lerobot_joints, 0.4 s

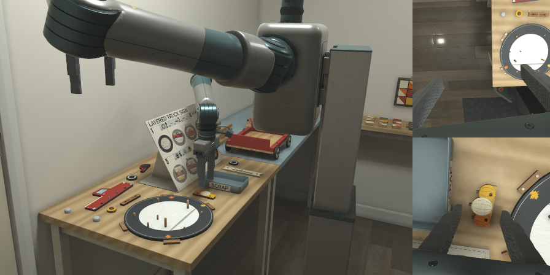R joints 81 25 -126 134 -126 69 124, 342 -117 63, 0 0 -100, 10 100 0, 64. L joints 111 60 -85 117 111 -106 61, 485 330 478, 0 0 -100, 0 -100 0, 128. Torso joints 828. Base. Camera -116 1121 636, 33 -90 -29, -93 -36 2
{"right_j1.pos": 81.0, "right_j2.pos": 25.5, "right_j3.pos": -126.3, "right_j4.pos": 134.1, "right_j5.pos": -125.9, "right_j6.pos": 69.2, "right_j7.pos": 123.9, "right_grip.pos": 50, "left_j1.pos": 111.4, "left_j2.pos": 59.7, "left_j3.pos": -84.5, "left_j4.pos": 116.8, "left_j5.pos": 111.0, "left_j6.pos": -105.9, "left_j7.pos": 60.6, "left_grip.pos": 100, "t1.pos": 828.0, "forward.pos": 0.0, "left.pos": 0.0, "turn_left.pos": 0.0}

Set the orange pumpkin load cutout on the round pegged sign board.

{"right_j1.pos": 76.1, "right_j2.pos": 25.8, "right_j3.pos": -127.1, "right_j4.pos": 129.4, "right_j5.pos": -130.0, "right_j6.pos": 67.6, "right_j7.pos": 122.3, "right_grip.pos": 50, "left_j1.pos": 111.3, "left_j2.pos": 59.7, "left_j3.pos": -84.6, "left_j4.pos": 116.8, "left_j5.pos": 110.9, "left_j6.pos": -105.9, "left_j7.pos": 60.6, "left_grip.pos": 100, "t1.pos": 828.3, "forward.pos": 0.0, "left.pos": 0.1, "turn_left.pos": 0.0}
